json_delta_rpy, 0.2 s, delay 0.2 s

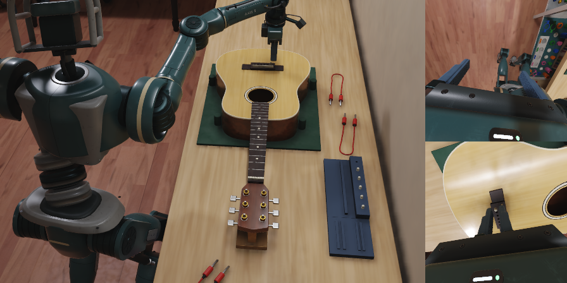R 563 -453 144, 0 0 -100, -98 -18 0, 15. L 308 281 344, 0 0 -100, 0 -100 0, 110. Base. Camera -1027 -720 1119, 73 23 -65, 28 -96 -2

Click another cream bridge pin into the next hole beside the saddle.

{"right": {"position": {"x": -34.1, "y": -29.7, "z": 2.7}}}
